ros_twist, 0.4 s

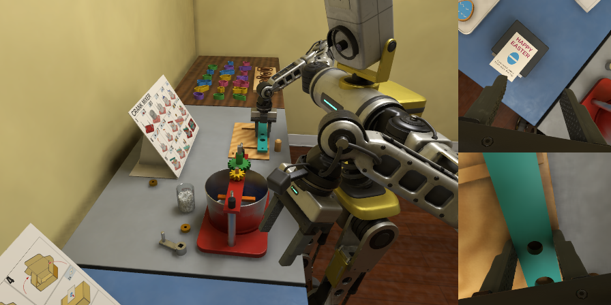R 138 -476 28, 0 0 -100, -95 31 0, 41. L 406 389 302, 38 -1 -93, 16 -99 7, 64. Base. Camera 567 745 705, -19 -84 -52, -98 22 0

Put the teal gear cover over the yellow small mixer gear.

right_twist: {linear: {x: 0.017, y: 0.021, z: 0.087}, angular: {x: 0.00, y: 0.00, z: 0.31}}
right_gripper: {position: 0.031}
left_twist: {linear: {x: 0.000, y: 0.000, z: 0.000}, angular: {x: 0.00, y: 0.00, z: 0.00}}
left_gripper: {position: 0.064}
cmd_vel: {linear: {x: 0.000, y: 0.000}, angular: {z: 0.000}}
